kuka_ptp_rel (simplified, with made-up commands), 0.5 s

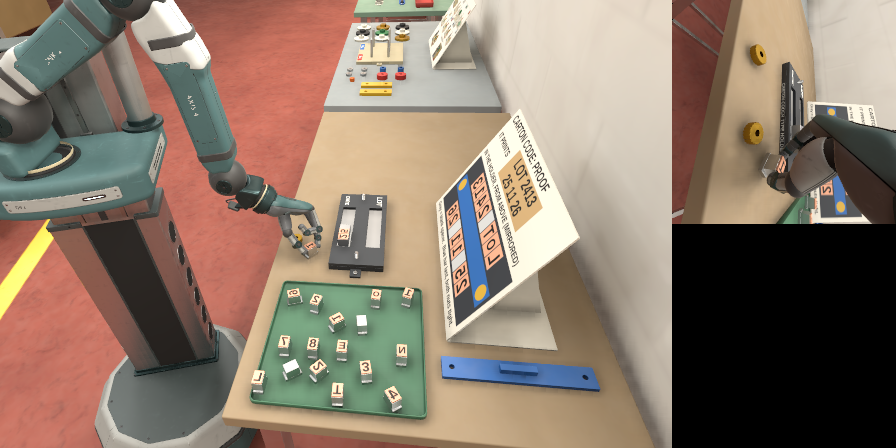R joints -79 50 124 -42 -47, 169 499 28, 50 24 -84, -43 90 0, 10, tips 14 29 124, 15 65 126, 6 44 71. Torso joints 765. Base. Camera 885 461 671, -77 11 -63, 18 98 -5

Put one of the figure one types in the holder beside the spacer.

PTP_REL {A1 1.65, A2 -1.86, A3 -4.16, A4 13.69, A5 21.99}
GRIP(0.0)
